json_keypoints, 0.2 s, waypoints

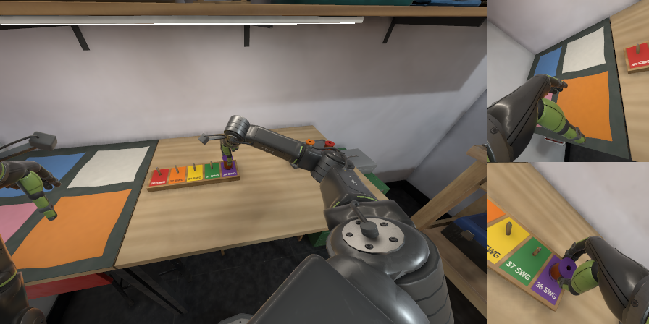R 557 -351 886, 0 0 -100, 93 -36 0, 31, tips 15 23 124, 24 69 125, 6 69 125, -10 43 56, -22 42 51. L 573 139 1009, 0 0 -100, -100 0 0, 96, tips 15 12 123, 21 -106 124, 4 -106 125, -13 -107 122, -28 -104 102. Base. Head -39 40. Camera 89 -55 1336, 59 -48 -65, -63 -78 0
{"right": {"points": [556.8, -350.5, 1006.4, 533.3, -341.9, 886.4, 580.6, -360.1, 886.5], "thumb": [15.1, 23.1, 124.2], "index": [23.6, 69.0, 125.2], "middle": [6.3, 68.6, 125.1], "ring": [-9.9, 42.6, 55.7], "little": [-21.9, 41.8, 51.0]}, "left": {"points": [573.5, 138.5, 1128.7, 515.3, 138.7, 1008.8, 631.2, 138.8, 1008.5], "thumb": [15.0, 12.0, 123.1], "index": [21.1, -105.6, 124.2], "middle": [4.0, -106.2, 125.3], "ring": [-12.6, -106.9, 121.5], "little": [-28.2, -104.4, 102.2]}, "base": [0.0, 0.0, 0.000], "head": [-0.681, 0.700]}

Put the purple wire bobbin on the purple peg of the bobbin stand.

{"right": {"points": [556.6, -350.6, 1007.3, 540.1, -344.7, 887.2, 573.4, -357.6, 887.4], "thumb": [16.1, 39.1, 120.2], "index": [22.6, 61.0, 123.2], "middle": [6.3, 60.6, 122.1], "ring": [-10.0, 41.7, 56.6], "little": [-20.8, 40.2, 52.8]}, "left": {"points": [573.2, 138.1, 1129.2, 515.1, 138.2, 1009.2, 631.1, 138.2, 1009.1]}, "base": [0.3, 0.5, -0.001]}
